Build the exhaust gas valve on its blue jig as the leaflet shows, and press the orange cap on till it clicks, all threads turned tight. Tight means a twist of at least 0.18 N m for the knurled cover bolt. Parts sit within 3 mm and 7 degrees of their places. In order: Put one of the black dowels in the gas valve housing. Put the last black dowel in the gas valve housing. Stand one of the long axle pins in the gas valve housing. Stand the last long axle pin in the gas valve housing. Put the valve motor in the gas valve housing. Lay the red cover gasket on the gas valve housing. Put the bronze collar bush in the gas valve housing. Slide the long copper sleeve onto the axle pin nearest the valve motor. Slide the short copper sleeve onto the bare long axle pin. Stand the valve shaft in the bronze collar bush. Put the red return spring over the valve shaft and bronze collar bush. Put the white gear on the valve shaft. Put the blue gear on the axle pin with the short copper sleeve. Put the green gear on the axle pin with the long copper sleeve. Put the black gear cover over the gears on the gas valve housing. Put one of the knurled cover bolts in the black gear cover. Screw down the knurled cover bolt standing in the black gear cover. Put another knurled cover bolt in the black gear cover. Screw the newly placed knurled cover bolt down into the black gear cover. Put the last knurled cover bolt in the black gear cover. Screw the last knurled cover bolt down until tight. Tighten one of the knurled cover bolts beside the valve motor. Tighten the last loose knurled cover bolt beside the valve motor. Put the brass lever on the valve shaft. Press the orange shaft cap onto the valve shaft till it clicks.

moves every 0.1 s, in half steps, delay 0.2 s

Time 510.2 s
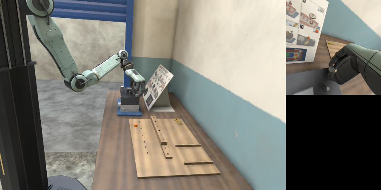C519 R499601549500600500587500451019t519535649i532573651m509574649r487552568e414575506

R500500500501424498500i500509499m499507500r500498506
R500500500501426498500t501498500i499507499m500504500r500497508
R500500500502428501500i499503500r500498508
R500500500502428501500t501501500i499500500r500499505
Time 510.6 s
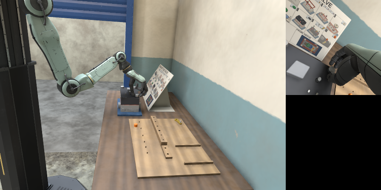C519 R499601549500600499600500509031t518531649i531580650m508580649r487550572e408579496

R501498498503428499500i500499500r500500503
R501498498503430499500r500500502
R502500501502430501500
R502500501502428501500
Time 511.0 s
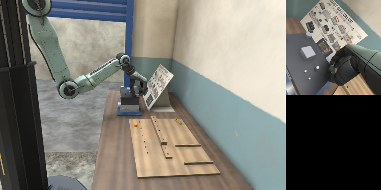C519 R499601549500600499580500559031t519531649i531581650m509580649r487549579e408580491

R501500498502426501500
R501500498501422503500
R500498500501420503500
R500498500499416502500
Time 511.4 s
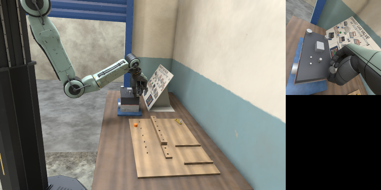C519 R499601549501600500537500593030t519531649i531581650m509580649r487549580e417578491

R502500501499412502500
R503498499501422503500
R501498498501456503500
hold
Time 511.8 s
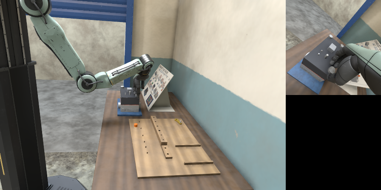C519 R499601549501600500474501597030t519531649i531581650m509580649r487549580e432570494

R498498499500498500500
R498498499
hold
Rt500503500i500498500m500498500
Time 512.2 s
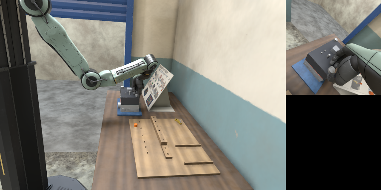C519 R499601549500600500462500593030t519531649i531581650m509580649r487549580e437567496

Rt500505500i500495500m500496500
R499500502499502502500t500505500m500496500
Rt500505500i500495500m500496500
R500500500500502500500t500499500i500495500m500496500
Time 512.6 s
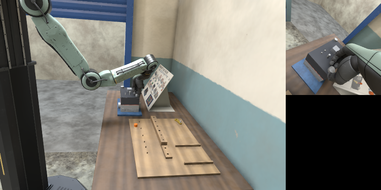C519 R499601549500600500463500593024t520535649i531578650m509578649r487549580e437567496

Rt500500499i500495500m500496500
R500500500500502500500i500495500m500495500
R500500500500504500500t500506499i499499499m499499499
R500500500500516500500t501513497i499497498m499497498r500500497
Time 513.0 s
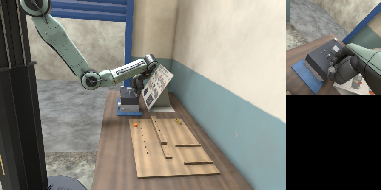C519 R499601549500600500464500593019t519535649i531572650m509574650r487549580e437567496

R501500498500548500500t502518495i499494497m499495497r500500496
R500500500500578500500t502517495i499493498m500494498
R497500501501588498500r500500497
R497500501501586498500t502515496r500500497
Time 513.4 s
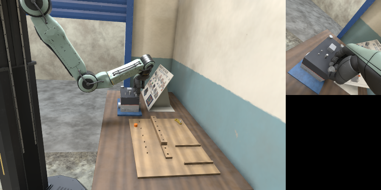C519 R499601549499600499489500599015t519538648i531572649m508573649r487549576e433570494

R499500502500580500500r500500497
R499500502498576499500m500494497r500501497
R499500502498576499500r500501497
R499500502499574497500
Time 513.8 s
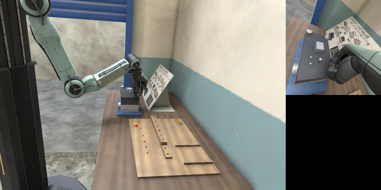C519 R499601549499600500550501587015t518538648i531572650m508573649r487549573e417577491

R500500500499572497500t503515496r500501497
R500500500498572499500
R500500500498572499500
R499500502498572499500i498492497r500501499
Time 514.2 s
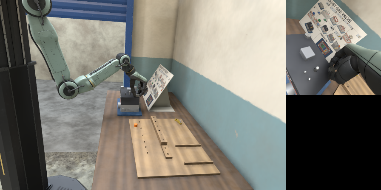C519 R499601549500600500588500547015t519538648i531572650m508573649r487550569e408580491

R500500500500572500500
R502500501500574500500
R500500500497576501500
R500500500497580501500
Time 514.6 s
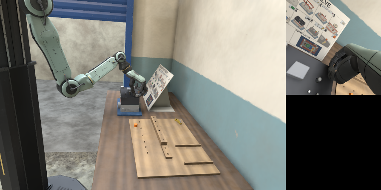C519 R499601549500600501600500493015t519538648i531572650m508573649r487551568e407579496

R500500500499584502500
R500498500499570502500
R500498500497536501500
hold
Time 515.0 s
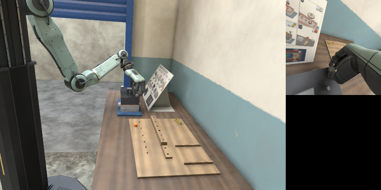C519 R499601549500600501578500437015t519538648i531572650m508573649r487551568e414575507

hold
hold
hold
Rt502508498i499495499m500496499
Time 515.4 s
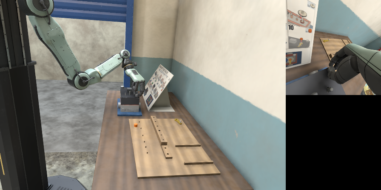C519 R499601549500600499572500431015t519538648i531572650m508573649r487551568e417573510

R501500498500498500500t500501500i500499500m500499500
R501500498500494500500t500499500i500501500m500501500
R500500500500486500500
R500500500502460501500t500500499i500501500m500502500
R498500499502430501500t500499500i500501500
R499500497500420500500t500496500i500504500m500505500
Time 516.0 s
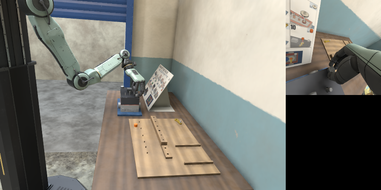C519 R499601549500600499576500435019t519536649i531574650m508574649r487551568e416573509

R499500497501420498500t500495500i500506500m500505500r500498505
R500500500503422499500t500497500r500497508
R500500500503424499500r500497508
R500500500501428498500r500499506
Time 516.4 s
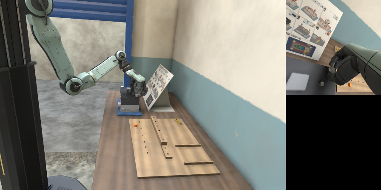C519 R499601549499600499599500485027t519533648i531578650m508579649r487551569e409578499

R498500499500430500500r500500504
R500500500502430501500
R502500501502430501500
R503498499502430501500
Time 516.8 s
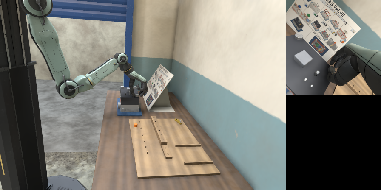C519 R499601549500600499592501539030t519531648i531580650m508580649r487548578e407580492

R501500498502428501500
R500500500502426501500r500500501
R500500500502422501500
R501500498501418503500
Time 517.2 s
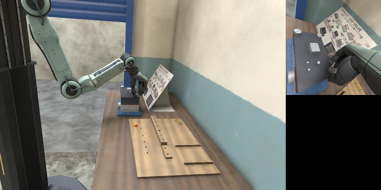C519 R499601549500600499559501581030t519532648i531580650m508580649r487548579e413579491

R501500498501414503500
R500500500501412503500
R500498500501414503500
R500498500499442502500i500501500
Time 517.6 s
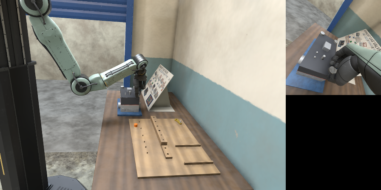C519 R499601549501600500501500600030t519532648i531580650m508580649r487548580e427573493

R500498500499478502500
hold
hold
Rt501501500i500499500m500499500
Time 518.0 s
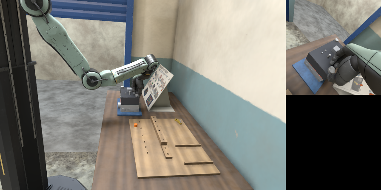C519 R499601549500600500459500591030t519532648i531581650m508580649r487548580e438567496

Rt501504500i500495500m500496500
R500500500500502500500
R500500500t500504500i500495500m500496500
R500500500500502500500t500503500i500495500m500496500
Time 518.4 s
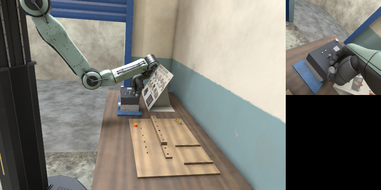C519 R499601549500600500459500591027t519533648i531579650m508579649r487548580e438567496

R500500500500502500500t500499500i500495500m500496500
R500500500500504500500t500498500i500495500m500496500
R500500500500510500500t500502500i500499500m500499500
R500500500500542500500t501510498i499497498m500497498r500501498
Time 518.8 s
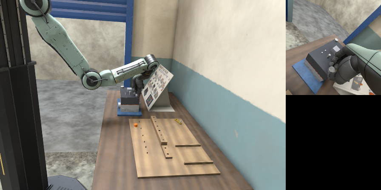C519 R499601549500600500461500592019t520535649i531573650m508574650r487548580e438567496

R499502497500576500500t501513497i499495498m500496498r500500496
R498500499500586500500t501513497i499494498m499496498
R497500501500586500500t502513497i498493498m499495498r500500496
R499500502501584498500t503514496i498492497m499493497r500500497
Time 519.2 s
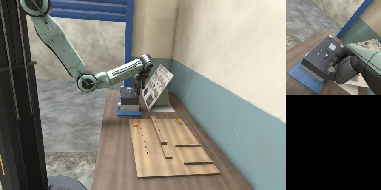C519 R499601549499600500491500600016t519537648i531572650m508573649r487549578e430571493

R500500500499580497500t504514496r500500497
R500500500499576497500t504515496i499491498m500493498r500501497
R500500500499574497500r500501497
R499500502500572500500
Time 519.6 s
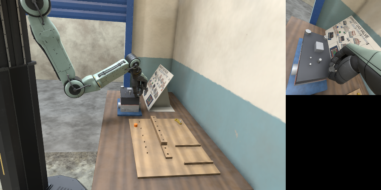C519 R499601549499600500552501586015t518538648i531572650m507572649r487548574e415578491

R499500502500570500500r500501497
R497500501498570499500
R497500501498570499500
R499500502498572499500i498491497r500501498
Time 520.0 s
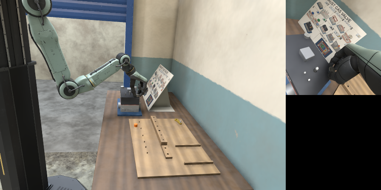C519 R499601549499600501589500546015t519537648i531571650m508572649r487550570e408580491

R500500500497574501500
R500500500497576501500
R499500502497580501500
R499500502499584502500
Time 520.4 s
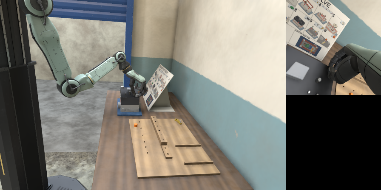C519 R499601549500600500600500492015t519538648i531571650m508572649r487551567e408579497

R500500500500580500500
R499500502497550501500
R500500500497518501500
hold
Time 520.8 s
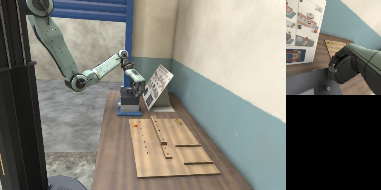C519 R499601549501600501577500436015t519537648i531571650m508571649r487551567e415574508

hold
R500500500t503512497i498493498m500495498
Rt501504499i499498499m500498499
Rt500499500i500501500m500501500
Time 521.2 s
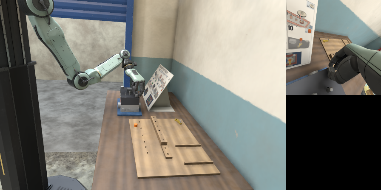C519 R499601549500600500572499430015t519537648i531571650m508571649r487551567e417573510

hold
Rt500499500i500501500m500501500
Ri500501500m500501500
Rt500497500i500503500m500503500
Rt501493500i500509500m500508500r500499504
R500500500500494500500m500508500r500497507
R500500500500482500500t501497500r500497508
R500500500502456501500t500501500i499501500r500499507
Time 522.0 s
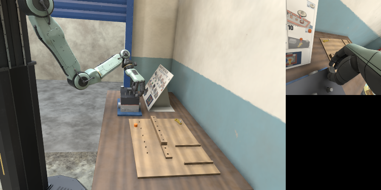C519 R499601549500600500572500430026t519532649i531577650m508577650r487551568e417573510

R498500499502428501500r500500505
R499500497500418500500t500501500
R499500497500418500500r500500502
R500500500501422498500
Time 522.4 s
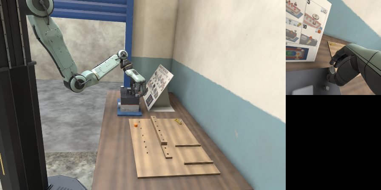C519 R499601550499600500590501457033t519530649i531582650m508582650r487548578e412576504

R500500500503426499500
R500500500502428501500
R499500497503430499500
R501498498503430499500
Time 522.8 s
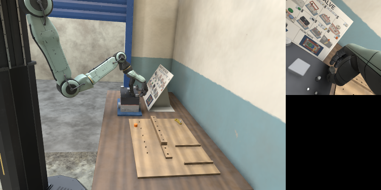C519 R499601550499600499599501515033t519530649i530582650m508582650r487548579e407580494

R501498498502428501500
R500500500502428501500
R500502500502428501500
R501500498502426501500
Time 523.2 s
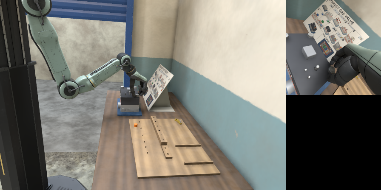C519 R499601549500600499577501564033t519530649i530582650m508582650r487548579e410580491

R501500498500420500500
R500500500500424500500
R502500501501454503500
hold
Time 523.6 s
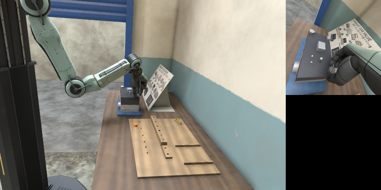C519 R499601549501600499530500595033t519530649i530582650m508582650r487548579e420576491

hold
Ri500500499
hold
R501500498t500502500i500497500m500498500
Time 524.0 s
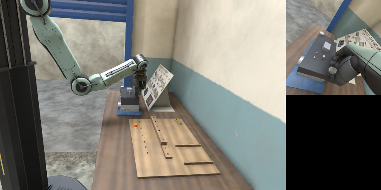C519 R499601550500600500510500599033t519530649i530582650m508582650r487548579e425574492

Rt500505500m500495500
Ri500496500
Rt500505500i500495500m500495500
Rt500504500i500495500m500495500
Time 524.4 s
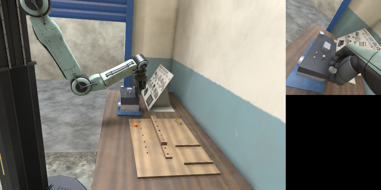C519 R499601549500600500511500599028t519532649i530579650m508580650r487548579e425574492

Rt500504500i500495500m500495500
Rt500499500i500495500m500495500
Rt500502500i500499500m500499500
Rt501513496i499495498m500495497r500500498
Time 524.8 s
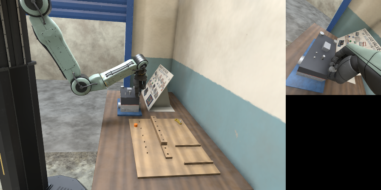C519 R499601549500600500511500599019t520536649i530574650m508574650r487548579e425574492

Rt502525492i498490496m500491495r500500496
Rt503530489i498487495m500488494
Rr500500496
R499500502500504500500i498487495m499487494r500500497
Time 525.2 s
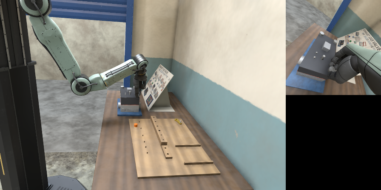C519 R499601549500600500511500599015t520538648i530572650m508573649r487548577e425574492

R500500500504516500500r500500497
R498500499508528498500r500501497
R500500500504532497500
R500500500501534498500r500501497
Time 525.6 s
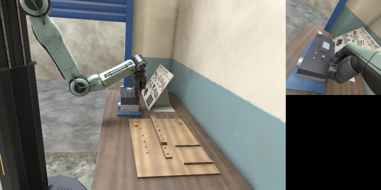C519 R499601549500600502519498598015t519539648i531572649m508573649r487548573e424575491

R502500501500534500500
R502500501500534500500t507527490m499485494r500501498
R502500501501534498500
R502500501501534498500t508528490r500502498
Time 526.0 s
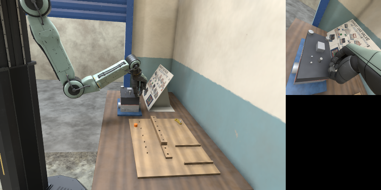C519 R499601549501600503543497590014t516539648i531571649m508573650r487550569e417578490

R502500501500534500500
R502500501500534500500
R502500501501536498500t510528490
R503500499501536498500
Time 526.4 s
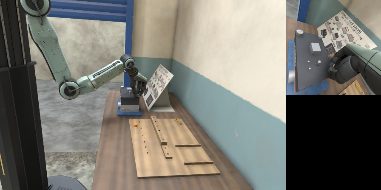C519 R499601549502600502564497577013t515539648i531571649m507573650r487552567e411579489

R503500499500534500500
R503500499500534500500
R503500499500536500500t513528490i497488496m500485493
R503500499498536499500
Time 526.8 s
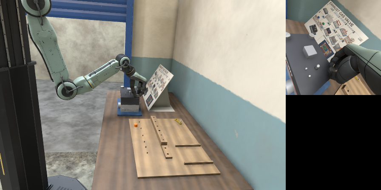C519 R499601549503600502581497558013t515540648i531571649m507573650r487552567e407580489

R502500501498536499500
R502500501500536500500
R502500501500534500500
R502500501500534500500
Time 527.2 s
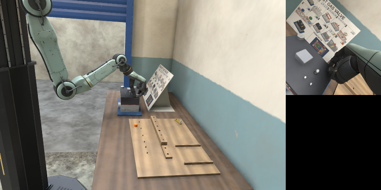C519 R499601549503600501594496535013t516539648i531571650m508572650r487552567e405581491

R502500501500536500500t513529489i497487495m500487493
R502500501497536501500
R502500501497534501500
R502500501500534500500
